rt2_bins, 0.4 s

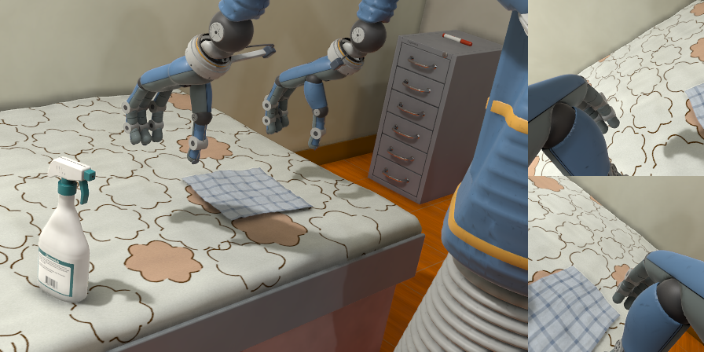R 663 -233 619, -2 0 -100, 99 -13 -2, 98, tips 27 12 198, 37 135 200, 7 137 200, -22 137 194. L 746 163 671, -1 1 -100, -99 17 1, 95, tips 27 -14 198, 37 -134 200, 7 -137 200, -22 -137 194. Camera -131 1452 1303, 41 -82 -40, -85 -50 14

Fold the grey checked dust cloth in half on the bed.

0 145 121 71 129 127 113 144 128 138 128 128 115 128 128 116 128 128 116 128 136 65 94 128 128 93 150 128 119 128 128 141 128 128 140 128 128 140 128
